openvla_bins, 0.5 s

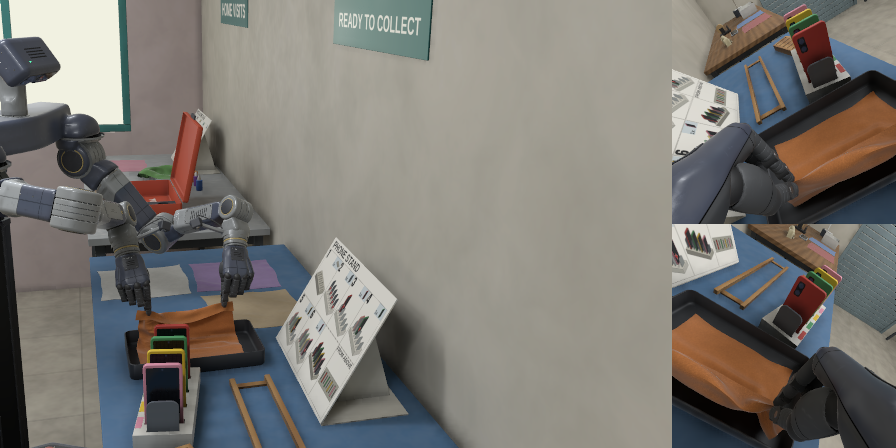R -454 205 1799, 13 94 32, 32 27 -91, 0, tips 16 38 125, 17 51 126, 6 45 63, -10 43 56, -22 42 51. L -276 192 1859, -20 96 21, -32 -27 91, 0, tips 16 -38 125, 17 -51 126, 6 -45 63, -10 -43 56, -22 -42 51. Base. Camera 820, 4 -96 -28

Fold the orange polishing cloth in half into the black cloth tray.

127 130 131 129 128 128 0 128 128 128 128 128 128 128 128 128 128 128 128 128 128 128 127 131 131 128 128 128 0 128 128 128 128 128 128 128 128 128 128 128 128 128 128 128 128 128 128
